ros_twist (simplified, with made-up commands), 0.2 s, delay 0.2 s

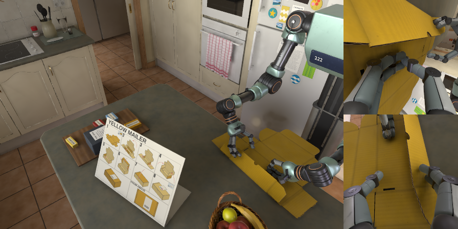R 494 -95 42, 1 69 -73, 99 -9 -7, 79, tips 0 -45 146, 12 44 146, -12 57 145. L 472 46 18, 0 -77 -64, -1 -64 77, 0, tips 0 10 144, 12 2 143, -12 2 143. Base. Camera 1219 407 942, -41 -66 -63, -83 56 -4

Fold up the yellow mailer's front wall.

right_twist: {linear: {x: 0.000, y: 0.000, z: 0.000}, angular: {x: 0.00, y: 0.00, z: 0.00}}
right_gripper: {position: 0.057}
right_thumb: {thumb_x: 0.000, thumb_y: 0.000, thumb_z: 0.000}
right_index: {index_x: 0.000, index_y: 0.000, index_z: 0.000}
right_middle: {middle_x: 0.000, middle_y: -0.019, middle_z: -0.008}
left_twist: {linear: {x: 0.000, y: 0.000, z: 0.000}, angular: {x: 0.00, y: 0.00, z: 0.00}}
left_gripper: {position: 0.000}
left_thumb: {thumb_x: 0.000, thumb_y: 0.000, thumb_z: 0.000}
left_index: {index_x: 0.000, index_y: 0.000, index_z: 0.000}
left_middle: {middle_x: 0.000, middle_y: 0.000, middle_z: 0.000}
cmd_vel: {linear: {x: 0.000, y: 0.000}, angular: {z: 0.00}}
